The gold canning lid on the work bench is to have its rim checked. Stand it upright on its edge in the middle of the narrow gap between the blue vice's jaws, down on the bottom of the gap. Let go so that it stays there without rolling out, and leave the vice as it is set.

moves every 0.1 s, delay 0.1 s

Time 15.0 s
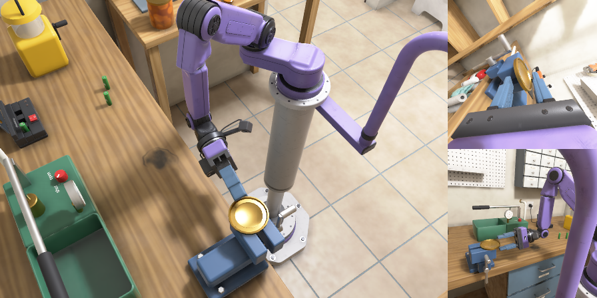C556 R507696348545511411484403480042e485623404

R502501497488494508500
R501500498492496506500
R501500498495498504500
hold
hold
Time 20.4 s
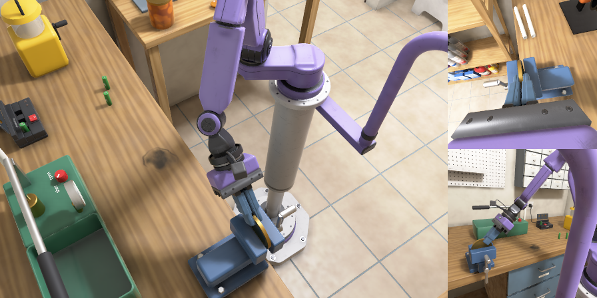C556 R512694335537571440415500447007e505601410

hold
R500501500500500500519
hold
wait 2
R500500500
hold
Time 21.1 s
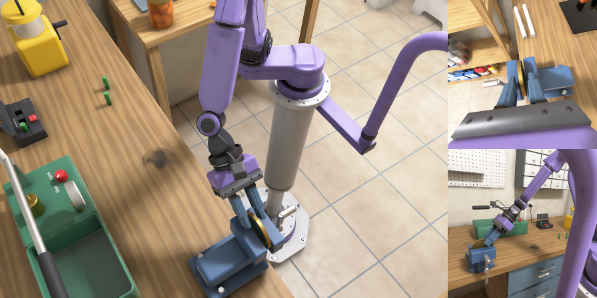C556 R512694335537571440415500447026e505602410

R499498501500500500514
R498495503
R497489505500500500527
R495483508
R493478512500500500527
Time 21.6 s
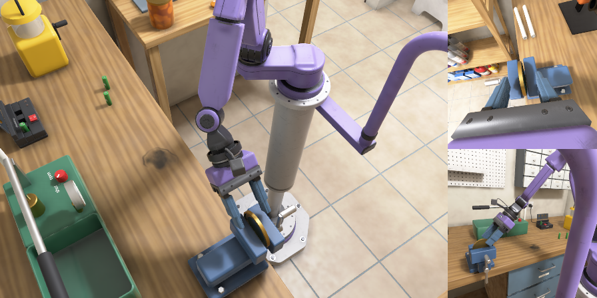C556 R511691336537571440415500447067e505600413

R491473515
R489471516
R490474515
R492478513
R493483511
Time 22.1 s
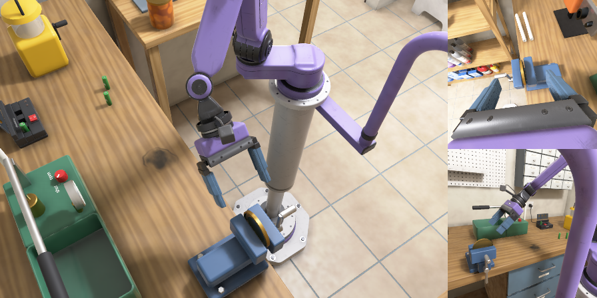C556 R507678343537571440415500447094e508596427

R494487509
R496491506
R498495503
hold
hold
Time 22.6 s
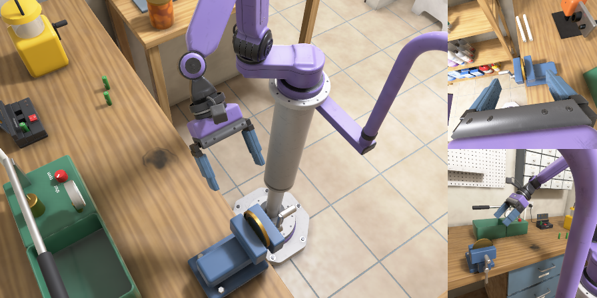C556 R504670349537571440415500447094e510595433

hold
hold
hold
hold
hold
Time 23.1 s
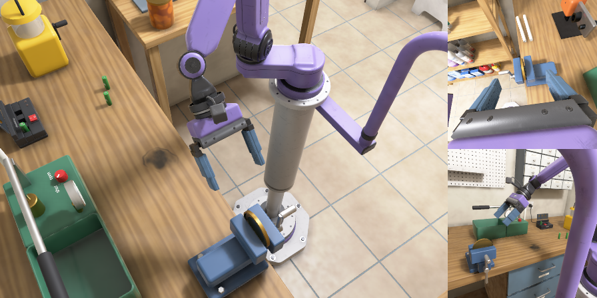C556 R504670349537571440415500447094e510595433

hold
hold
hold
hold
hold
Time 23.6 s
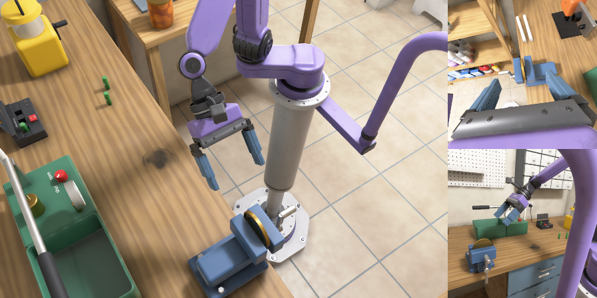C556 R504670349537571440415500447094e510595433

done
